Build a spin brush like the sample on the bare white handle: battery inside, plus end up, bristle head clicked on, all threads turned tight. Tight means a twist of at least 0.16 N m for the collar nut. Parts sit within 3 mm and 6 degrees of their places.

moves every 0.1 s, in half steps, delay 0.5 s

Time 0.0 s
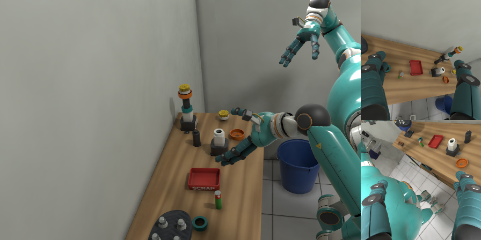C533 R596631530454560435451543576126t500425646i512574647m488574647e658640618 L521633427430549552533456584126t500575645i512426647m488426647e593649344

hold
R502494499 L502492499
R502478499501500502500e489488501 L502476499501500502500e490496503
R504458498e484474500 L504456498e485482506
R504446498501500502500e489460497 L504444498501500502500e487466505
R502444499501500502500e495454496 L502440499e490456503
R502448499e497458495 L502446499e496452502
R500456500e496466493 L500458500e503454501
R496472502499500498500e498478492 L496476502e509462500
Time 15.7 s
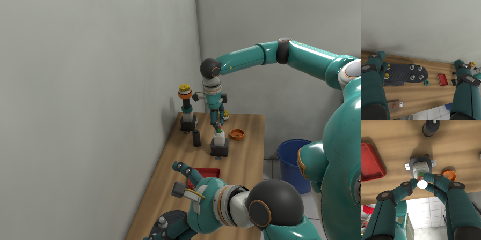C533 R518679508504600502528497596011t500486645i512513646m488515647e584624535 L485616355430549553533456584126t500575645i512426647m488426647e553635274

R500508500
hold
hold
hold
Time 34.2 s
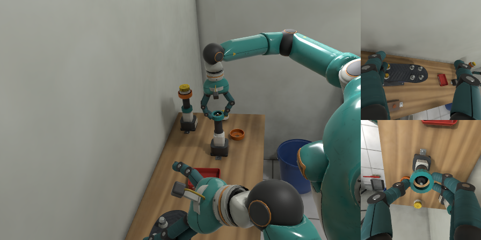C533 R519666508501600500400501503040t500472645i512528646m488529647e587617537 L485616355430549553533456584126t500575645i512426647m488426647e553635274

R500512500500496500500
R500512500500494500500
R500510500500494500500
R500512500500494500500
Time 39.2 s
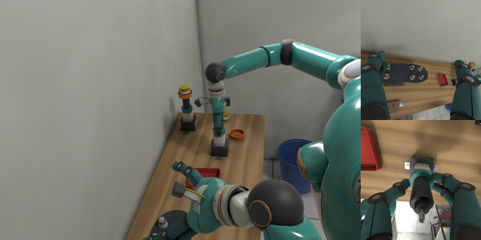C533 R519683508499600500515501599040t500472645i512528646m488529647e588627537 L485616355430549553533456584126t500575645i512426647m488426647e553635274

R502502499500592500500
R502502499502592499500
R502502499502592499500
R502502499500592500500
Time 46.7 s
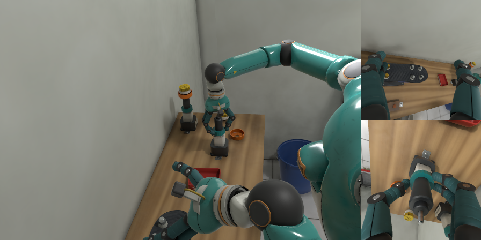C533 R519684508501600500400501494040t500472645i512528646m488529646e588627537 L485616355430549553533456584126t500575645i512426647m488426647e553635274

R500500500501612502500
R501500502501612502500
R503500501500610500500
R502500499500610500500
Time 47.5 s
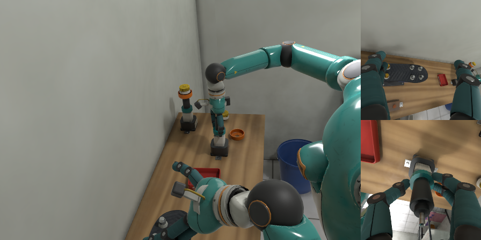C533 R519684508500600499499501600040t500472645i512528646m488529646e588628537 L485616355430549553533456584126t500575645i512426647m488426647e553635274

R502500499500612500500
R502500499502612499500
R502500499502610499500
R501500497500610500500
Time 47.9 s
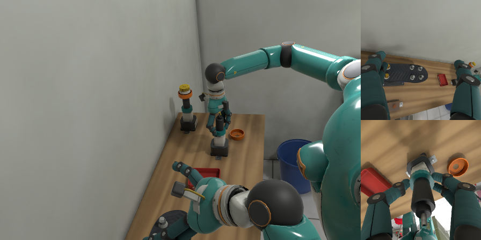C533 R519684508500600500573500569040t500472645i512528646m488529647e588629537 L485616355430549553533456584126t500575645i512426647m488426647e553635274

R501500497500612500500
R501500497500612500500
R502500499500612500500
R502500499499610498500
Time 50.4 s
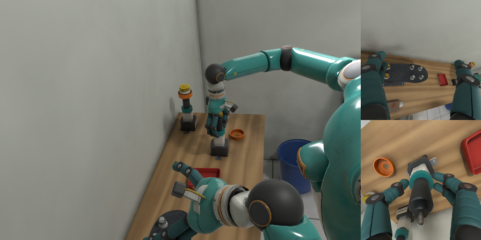C533 R519684508500600500446500416047t500467645i512531646m488533647e588632536 L485616355430549553533456584126t500575645i512426647m488426647e553635274

R500500500499390498500
R500500500499390498500
R500500500500392500500
R500500500500392500500
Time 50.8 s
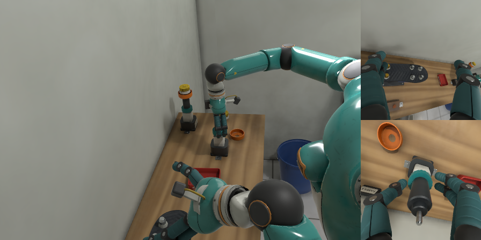C533 R519684508500600500522500402053t500464645i512534646m488535647e588631536 L485616355430549553533456584126t500575645i512426647m488426647e553635274

R500500500499390498500
R500500500499392498500
R500500500500392500500
R501500502500390500500
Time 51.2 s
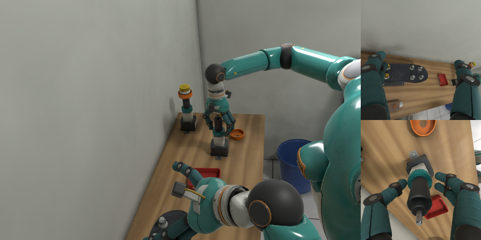C533 R519684508500600500586500449053t500464645i512534646m488535647e588630537 L485616355430549553533456584126t500575645i512426647m488426647e553635274

R500500500499390498500
R500500500499392498500
R500500500498392501500
R500498500498392501500
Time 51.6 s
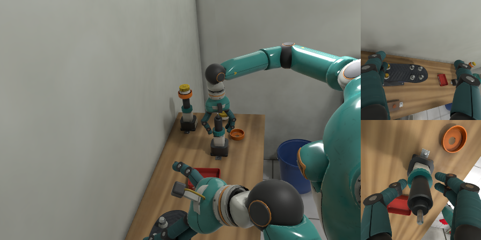C533 R519684508500600500597500526053t500464645i512534646m488535647e588630537 L485616355430549553533456584126t500575645i512426647m488426647e553635274

R500500500499392498500
R500500500499390498500
R500500500500390500500
R500500500500392500500
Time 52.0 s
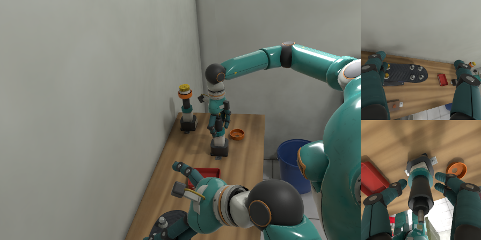C533 R519684508500600500548500588053t500464645i512534646m488535647e588629537 L485616355430549553533456584126t500575645i512426647m488426647e553635274

R500500500500392500500
R500500500499392498500
R500500500499390498500
R500500500500390500500
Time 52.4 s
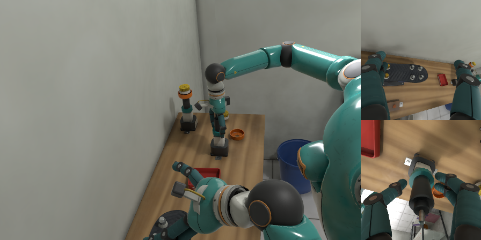C533 R519684508500600499469501595053t500464645i512534646m488535647e588628537 L485616355430549553533456584126t500575645i512426647m488426647e553635274

R500500500500392500500
R500500500500420500500
R500500500499462498500
hold
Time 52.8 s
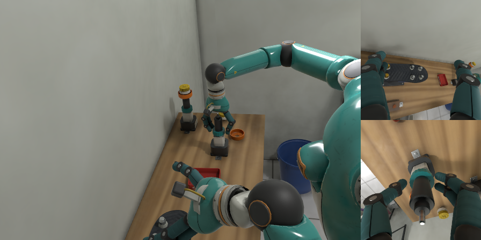C533 R519684508500600500410500544053t500464645i512534646m488535647e588628537 L485616355430549553533456584126t500575645i512426647m488426647e553635274

hold
Rt500501500i500499500m500499500
Rt500505500i500495500m500495500
hold
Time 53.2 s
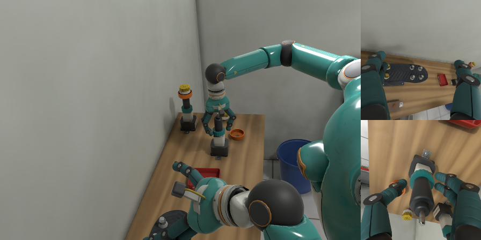C533 R519684508500600500402500480053t500464645i512534646m488535647e588628537 L485616355430549553533456584126t500575645i512426647m488426647e553635274

Rt500505500m500495500
Rt500505500i500496500m500495500
Rt500505500i500496500m500495500
Rt500501500i500495500m500500499
Rt500504499i500497500m500496499
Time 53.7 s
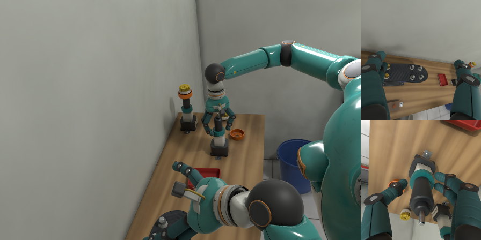C533 R519684508501600500402501479049t500467645i512532646m488533647e588628537 L485616355430549553533456584126t500575645i512426647m488426647e553635274

Rt500511497i500493498m500491498
Rt500517495i500489497m500487497
Rt500517495i500488497m500487497
R500500500501528502500t500517495i500488497m500487497
R500500500501572502500m500486497e501494502
R500500500501600502500
R500500500500610500500
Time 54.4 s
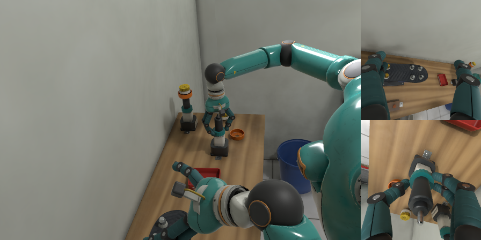C533 R519684508501600500402501479040t500471645i512528646m488529646e588628537 L485616355430549553533456584126t500575645i512426647m488426647e553635274

R500500500500612500500
R500500500501610502500
R500500500501612502500
R501500502501612502500
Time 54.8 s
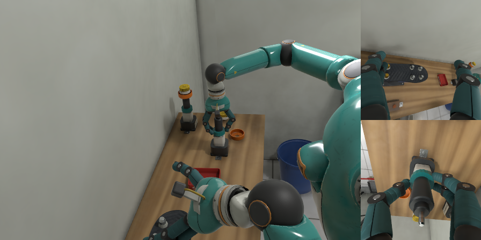C533 R519684508500600500401500513039t500472645i512528646m488529646e588627537 L485616355430549553533456584126t500575645i512426647m488426647e553635274

R501500502500612500500
R501500502500610500500
R500502500500610500500
R502502499503610501500
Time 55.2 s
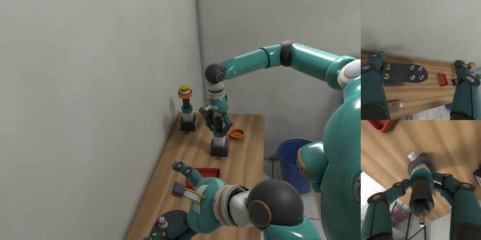C533 R519684508500600500442500581039t500472645i512528646m488529647e588628537 L485616355430549553533456584126t500575645i512426647m488426647e553635274

R502500499503612501500
R502500499500612500500
R500500500500612500500e500496500
R500502500500610500500
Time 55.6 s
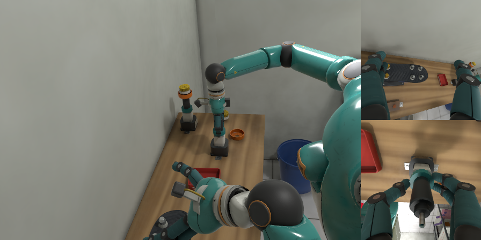C533 R519684508500600499520501598039t500472645i512528646m488528647e588629537 L485616355430549553533456584126t500575645i512426647m488426647e553635274

R502502499502612499500
R502500499502610499500
R502500499500612500500
R502502499500612500500
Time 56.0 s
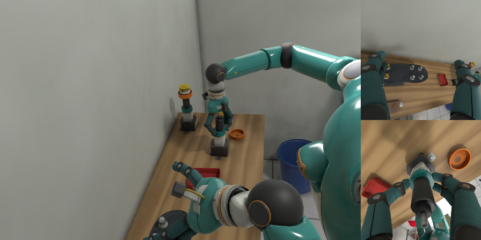C533 R519684508499600499585501552039t500472645i512528646m488529647e588630537 L485616355430549553533456584126t500575645i512426647m488426647e553635274

R502500499500612500500
R501500497500610500500
R501500497500610500500
R501500497500610500500
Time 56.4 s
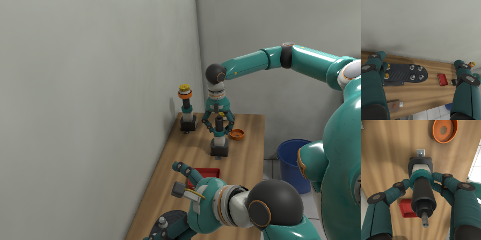C533 R519684508499600500596501473039t500472645i512528646m488529647e588629537 L485616355430549553533456584126t500575645i512426647m488426647e553635274

R499500498500612500500
R499500498498612501500
R499500498498612501500e500500500
R499500498500610500500
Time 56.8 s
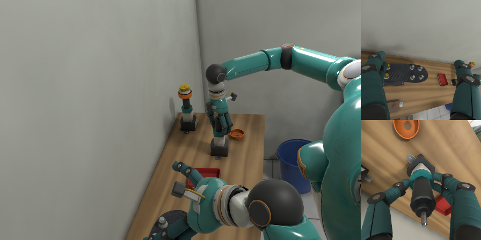C533 R519685508499600501546501411039t500472645i512528646m488528647e588631537 L485616355430549553533456584126t500575645i512426647m488426647e553635274

R499500498500582500500
R499500498500538500500
hold
hold
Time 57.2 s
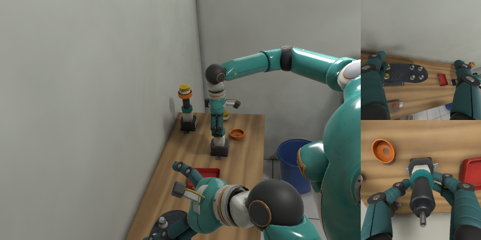C533 R519685508500600500466500406039t500472645i512528646m488528647e588632536 L485616355430549553533456584126t500575645i512426647m488426647e553635274

R500500500498496501500t500512497i500491498m500491498
R500500500498494501500t500503499i500497499m500497499
R500500500500488500500t500499500i500501500m500501500
R500500500500478500500t500498500i500502500m500502500
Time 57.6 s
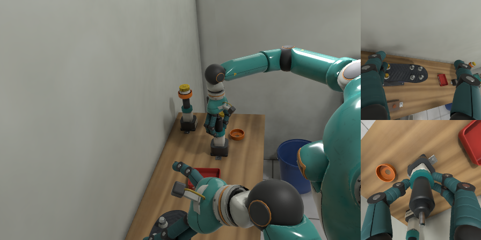C533 R519685508501600500427501432039t500472645i512528646m488529647e588632536 L485616355430549553533456584126t500575645i512426647m488426647e553635274

R500500500500444500500t500497500i500504500m500504500
R500500500500412500500t500496500i500505500m500504500
R500500500500396500500t500495500m500504500
R500500500500392500500t500496500i500503500
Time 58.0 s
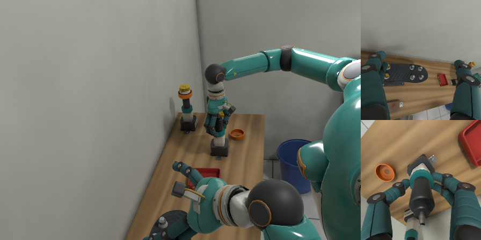C533 R519685508500600500429500429041t500471645i512528646m488529647e588632536 L485616355430549553533456584126t500575645i512426647m488426647e553635274

R500500500499392498500t500498500
R500500500499392498500
R500500500500392500500
R500500500500392500500
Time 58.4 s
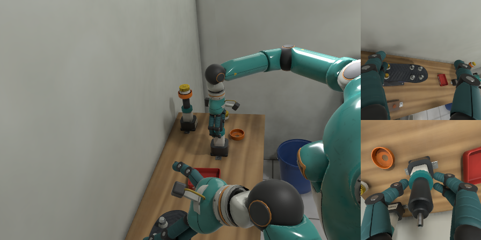C533 R519685508500600500469500405049t500467645i512532646m488533647e588632536 L485616355430549553533456584126t500575645i512426647m488426647e553635274

R500500500500394500500
R500500500499392498500
R500500500499392498500
R500500500499392498500
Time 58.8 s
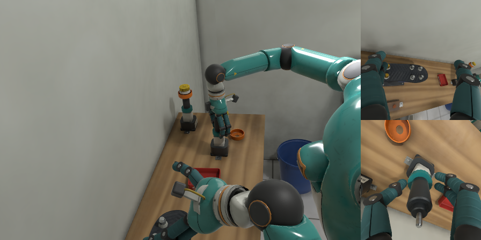C533 R519685508500600500547500412053t500464645i512534646m488535647e588631537 L485616355430549553533456584126t500575645i512426647m488426647e553635274

R501500502500392500500
R501500502500400500500
R500500500500436500500
hold
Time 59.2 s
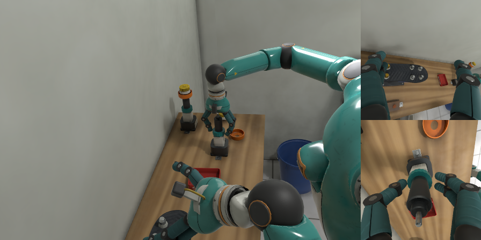C533 R519685508500600500596500472053t500464645i512534646m488535647e588630537 L485616355430549553533456584126t500575645i512426647m488426647e553635274

hold
hold
Rt500505500i500495500m500495500
hold
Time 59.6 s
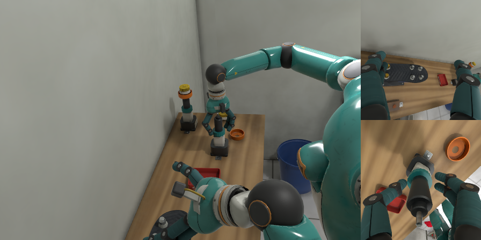C533 R519685508500600500590500544053t500464645i512534646m488535647e588629537 L485616355430549553533456584126t500575645i512426647m488426647e553635274

Rt500505500m500495500
Rt500499500i500495500m500495500
Rt500499500i500495500m500495500
Rm500495500
Ri500501500m500495500
Ri500501500m500498500
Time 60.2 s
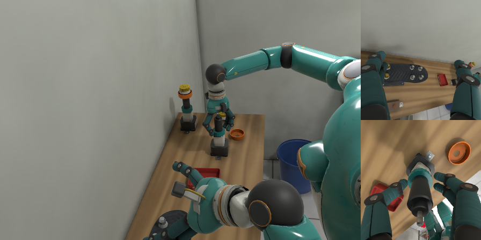C533 R519685508500600500588500547048t500467645i512531646m488532647e588629537 L485616355430549553533456584126t500575645i512426647m488426647e553635274

Rt500505499i500496499m500497499
Rt500511498i500492498m500493498
Rt500514497i500489498m500490497
Ri500490498
R500500500500520500500t500514497i500489498m500489497
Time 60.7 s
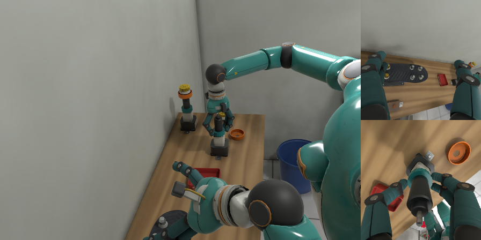C533 R519685508500600500588500547044t500466646i512528647m488526647e588629537 L485616355430549553533456584126t500575645i512426647m488426647e553635274

R500500500500558500500
R500500500500584500500
R500500500500592500500
R500500500500594500500
R501500502501594502500e500496500
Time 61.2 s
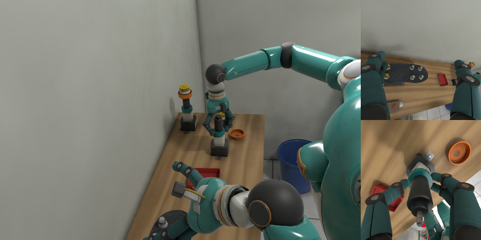C533 R519685508500600500588500547040t500468645i512526646m488525646e588629537 L485616355430549553533456584126t500575645i512426647m488426647e553635274

R501500502501594502500
R501500502500594500500
R500500500500594500500
R500500500500594500500
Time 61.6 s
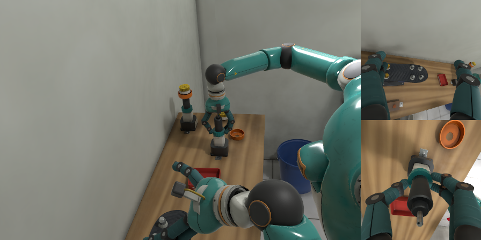C533 R519685508500600500600500496040t500468645i512526647m488525646e588630537 L485616355430549553533456584126t500575645i512426647m488426647e553635274

R502500499500588500500
R501500502500578500500
R500500500500556500500
R500500500500528500500
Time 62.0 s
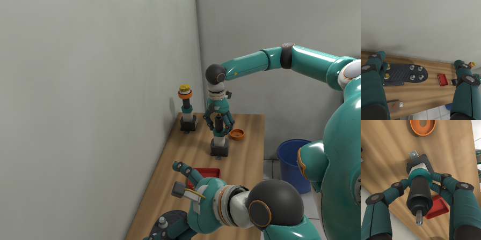C533 R519685508500600500574500433040t500468645i512526647m488525646e588630537 L485616355430549553533456584126t500575645i512426647m488426647e553635274

hold
hold
Rt500510498i500493498m500491498
R500498500t500503499i500498499m500497499
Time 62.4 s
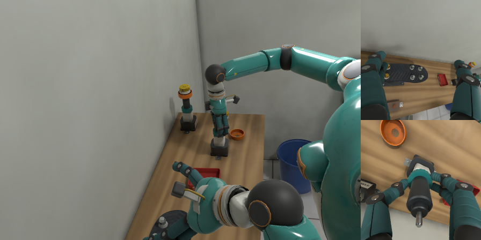C533 R519685508500600500520500402040t500469645i512525646m488525647e588631536 L485616355430549553533456584126t500575645i512426647m488426647e553635274

R500496500t500499500i500501500m500501500
R500494500501500502500t500498500i500502500m500502500
R500482500502488504500t500497500i500503500m500503500
R500470500502472504500t500496500i500504500m500504500
R504460503505450504500t500489500i500514500m500514500
R508458507507434508500t500488500i500516500m500516500
